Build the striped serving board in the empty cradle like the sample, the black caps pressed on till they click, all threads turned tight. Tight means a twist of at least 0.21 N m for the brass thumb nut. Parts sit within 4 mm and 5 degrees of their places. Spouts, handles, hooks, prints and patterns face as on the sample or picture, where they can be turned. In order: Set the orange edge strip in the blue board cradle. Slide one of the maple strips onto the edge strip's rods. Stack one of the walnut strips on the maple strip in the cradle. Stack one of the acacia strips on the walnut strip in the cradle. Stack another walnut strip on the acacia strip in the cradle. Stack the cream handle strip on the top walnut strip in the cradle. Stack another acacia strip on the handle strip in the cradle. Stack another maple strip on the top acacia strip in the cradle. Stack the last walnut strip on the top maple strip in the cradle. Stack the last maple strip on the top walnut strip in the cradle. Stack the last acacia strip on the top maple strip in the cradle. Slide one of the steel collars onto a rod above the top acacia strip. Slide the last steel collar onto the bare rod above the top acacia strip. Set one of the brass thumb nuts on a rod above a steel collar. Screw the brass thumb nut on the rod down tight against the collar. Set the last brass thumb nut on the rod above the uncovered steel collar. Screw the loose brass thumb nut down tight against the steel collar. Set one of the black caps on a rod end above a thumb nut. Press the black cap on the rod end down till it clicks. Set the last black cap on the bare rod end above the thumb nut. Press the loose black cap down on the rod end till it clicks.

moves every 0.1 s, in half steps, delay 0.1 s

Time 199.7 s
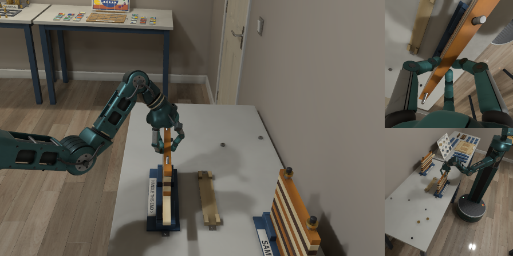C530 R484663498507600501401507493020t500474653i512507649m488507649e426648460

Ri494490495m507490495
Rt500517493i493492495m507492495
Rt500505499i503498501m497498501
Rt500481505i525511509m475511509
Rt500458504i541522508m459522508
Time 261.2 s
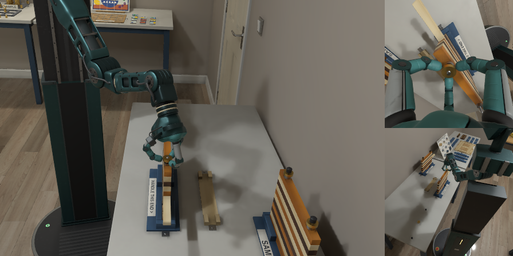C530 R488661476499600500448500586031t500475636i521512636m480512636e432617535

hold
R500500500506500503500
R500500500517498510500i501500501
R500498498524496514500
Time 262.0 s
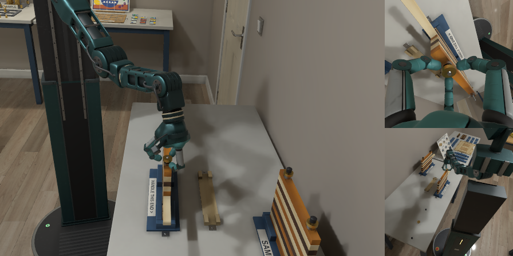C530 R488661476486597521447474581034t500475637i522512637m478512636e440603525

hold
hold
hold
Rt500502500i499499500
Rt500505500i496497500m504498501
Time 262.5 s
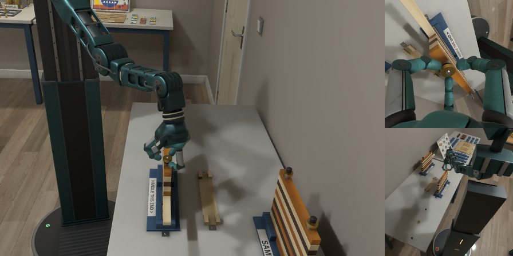C530 R488661477486596522447474580034t500475637i522512637m478512636e440602525

Rt500505500
Rt500504500i495497500m504498500
Rt500498500i495497500m505497500
Ri500500499m505497500
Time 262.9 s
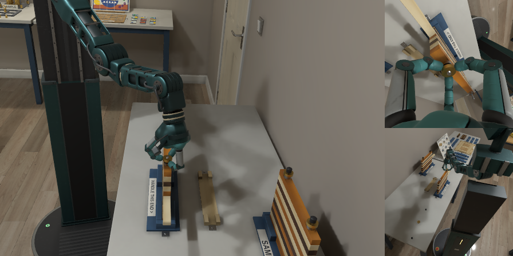C530 R488661477486596522447474580025t500479637i517510637m482510637e440602525

Rt500501499i499499499m501499499
R500500500t500505497i495497496m504498496
Rt500507496i491495495m506496494
hold
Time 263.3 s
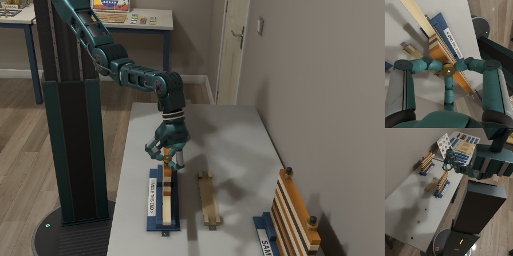C530 R488661477486596522447474580024t500478637i517510636m484509636e440602525

Ri493496496
R500496498500518500500t500505498m506497497
R502496498500540500500
R502496498498568500500
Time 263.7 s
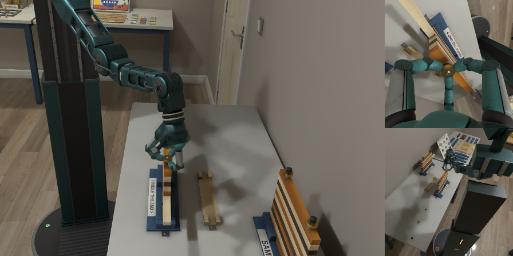C530 R488661477487596523451473583022t500478636i516509636m484509636e440602525

R500498500498594500500
R500498500500606500500t500506497i493496495
R500498500500610500500t500507496i492496494m507496495
R500498500500612502500i490495494m508495495
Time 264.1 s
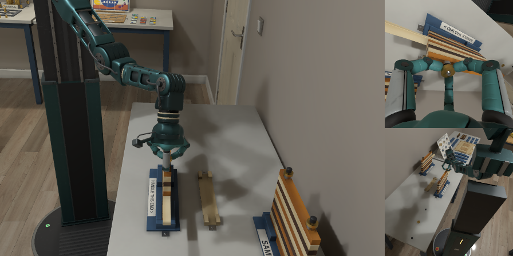C530 R488661477503596526511474596022t500478636i516509636m484509636e441601525

R502498500500610502500t500508495i490495493m509495494
R502496500500610500500i490495494
R500496500500610500500i490495494
R500496500500610500500i490495494
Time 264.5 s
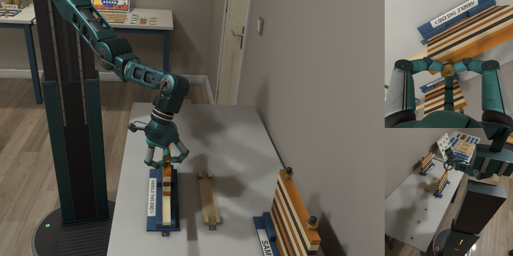C530 R489661476521597515579474555021t500479636i515509636m485509636e443596523

R500496500500610500500
R498496500500610500500
R498496502500610502500
R498498502500610502500
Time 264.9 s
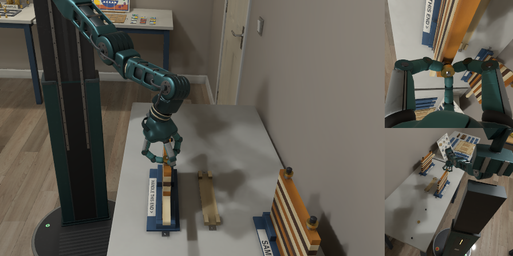C530 R489661475525596491591474468021t500479636i515509636m485509636e445590520

R498496500500610500500
R498496500500610500500
R498496500500610500500
R498496502500610500500
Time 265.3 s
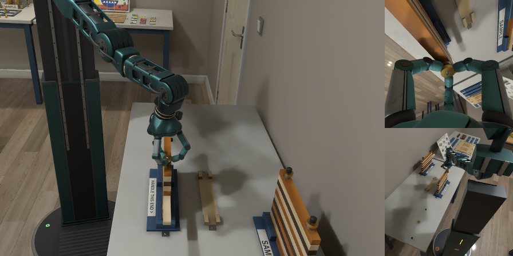C530 R489661475509597476538474411021t500479636i515509636m485509636e444589519

R498498502500610500500
R498498502500610500500i490496493m508495495
R498498502498612500500
R500496502498612498500i490496493
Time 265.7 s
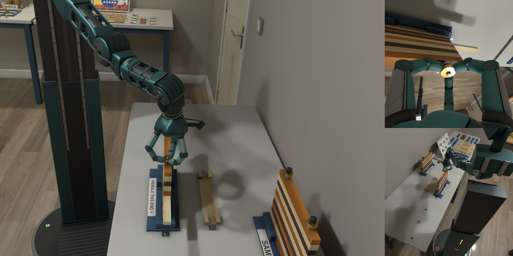C530 R488661475491597476469474409021t500479636i515509636m485509636e442593520

R500496502498610498500i490496493
R498498500498610500500i490496493
R500498500498610500500i490496493
R500496500498610498500i490496494
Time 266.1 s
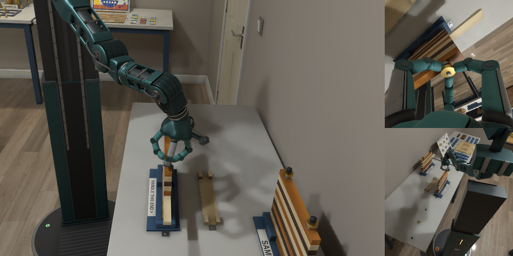C530 R487661476475596491411473463021t500479636i515509636m485509636e440599522

R500496500498610498500i490496494m507495495
R500498500498594500500i490496494
R502496498500570500500i490496494
R502496498500542500500i491497494m506496496
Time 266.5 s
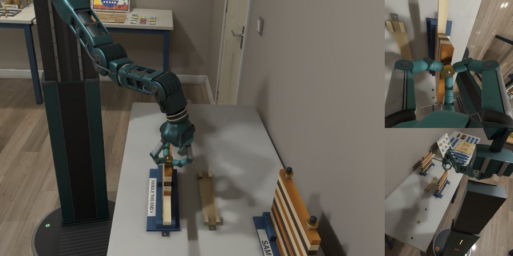C530 R487662477476596510411474537021t500479636i515509636m485509636e439602524

Ri490496494m507495496
Ri491497494m506496496
R500496498498500500500i490496494m508495495
Ri490496494
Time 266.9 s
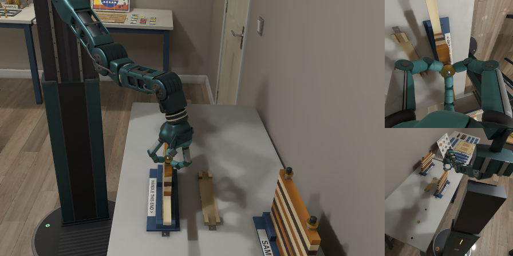C530 R488661477478596515420473553021t500479636i515509636m484509636e439602524

Ri491497494m507495495
Rt500503498i496498497m503498498
R498496498500498500500t500499500i499500500m500500501
R498496498500482500500i501500500m499500500
R500498498500458500500t500499500i501501500m499501500
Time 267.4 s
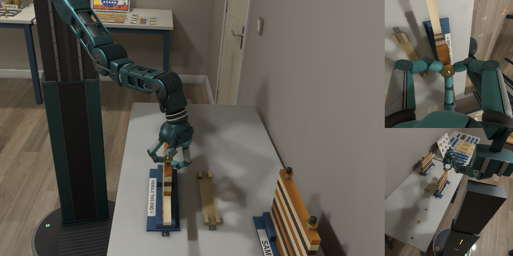C530 R488661476478597514419474552024t500477637i516509637m483510637e439602524

R500498500502430500500t500498499i502501499m498501499
R498500500502406500500t500496499i503502499m497502499
R498502500502394500500t500496499i503502499
R498502500500390500500t500499500
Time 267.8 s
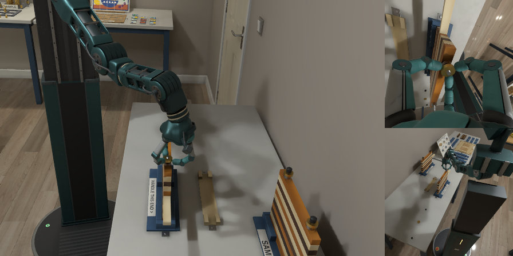C530 R487661476474597502404474509028t500475636i518511636m481511637e439601523

R500500500500390500500i502501500m498501500
R500500500502390500500
R502498498502390500500
R500500498500390500500t500501500i501501500
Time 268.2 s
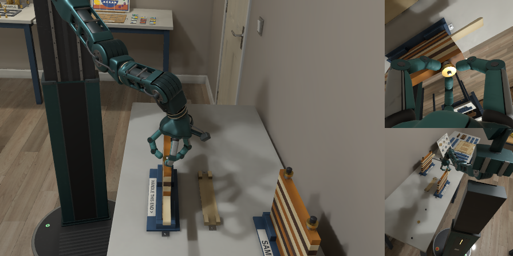C530 R487661475481597482429474434033t500474636i521512636m479512636e440597521

R500500500500390500500
R502500500500390500500
R502498500500390500500
R502498502502390500500
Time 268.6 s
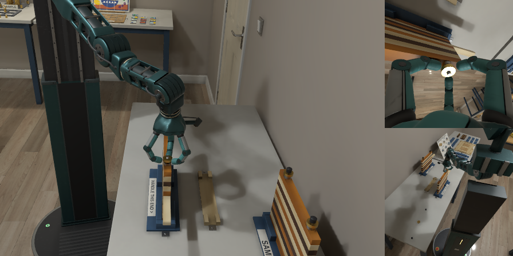C530 R488661475503596474512474404034t500475636i522513636m478512636e443591520

R502500502502390500500
R502500502500390500500
R500500502500390500500
R500500502500390500500
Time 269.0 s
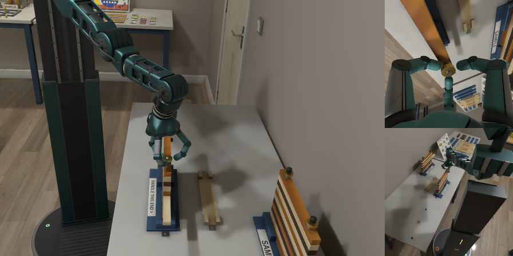C530 R489661475522597485579474445034t500475636i522513636m478512636e445589520

R500500502500390500500
R500498502500390500500
R500500502500390500500
R500502502500390500500
